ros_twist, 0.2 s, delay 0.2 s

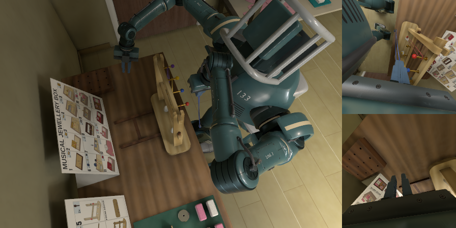R 459 -380 146, 24 19 -95, -93 32 -17, 14. L 233 -34 357, 12 -19 -97, 99 -1 13, 0. Base. Camera 455 363 1097, -12 -42 -90, -95 31 -2

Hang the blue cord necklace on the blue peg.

right_twist: {linear: {x: 0.000, y: 0.000, z: 0.000}, angular: {x: 0.00, y: 0.00, z: 0.00}}
right_gripper: {position: 0.014}
left_twist: {linear: {x: 0.027, y: -0.063, z: 0.000}, angular: {x: -0.14, y: -0.05, z: 0.00}}
left_gripper: {position: 0.000}
cmd_vel: {linear: {x: 0.000, y: 0.000}, angular: {z: 0.00}}
